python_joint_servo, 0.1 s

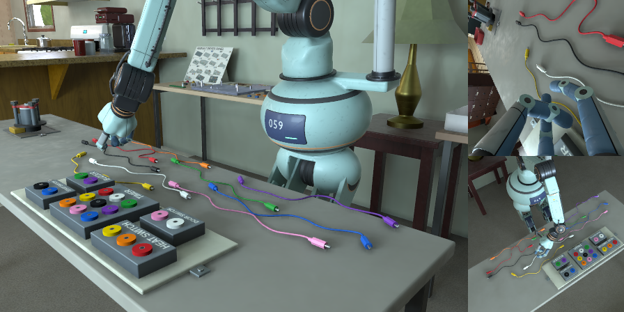R joints 10 52 97 -73 49 -34, 459 -274 794, -8 -73 -68, 2 68 -74, 24, tips 0 29 103, 13 8 146, -13 8 147. Torso joints 271. Base. Camera 977 730 1068, -67 -68 -28, -71 70 -1
arm.servo_j([0.172, 0.914, 1.688, -1.267, 0.853, -0.594])
arm.gripper.move(0.024)
arm.move_thumb(0.000, 0.029, 0.103)
arm.move_index(0.013, 0.008, 0.146)
arm.move_middle(-0.013, 0.008, 0.147)
torso.move(0.271)
base.move(0.000, 0.000, 0.000)

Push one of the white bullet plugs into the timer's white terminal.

arm.servo_j([0.211, 0.994, 1.683, -1.471, 0.824, -0.444])
arm.gripper.move(0.023)
arm.move_thumb(0.000, 0.028, 0.102)
arm.move_index(0.014, 0.008, 0.147)
arm.move_middle(-0.014, 0.008, 0.147)
